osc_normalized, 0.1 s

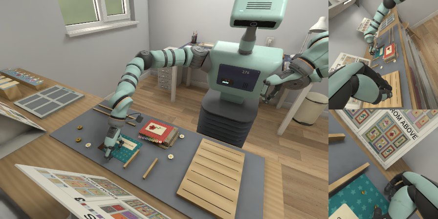R 708 -320 837, -5 0 -100, 100 6 -5, 24, tips 13 14 90, 13 65 91, 5 36 62. L 384 126 1053, 0 0 -100, -54 84 0, 0, tips 12 -34 104, 18 -42 105, 4 -41 105. Base. Camera 979 37 1345, -72 -38 -58, -48 88 2

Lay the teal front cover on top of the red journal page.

[0.007, 0.001, -0.024, 0.000, 0.000, 0.000, 0.40, 0.000, 0.000, 0.000, 0.000, 0.000, 0.000, 0.000, 0.000, 0.000, 0.000, 0.000, 0.000, 0.000, 0.000, 0.000, 1.00, 0.000, 0.000, 0.000, 0.000, 0.000, 0.000, 0.000, 0.000, 0.000, 0.000, 0.000, 0.000]
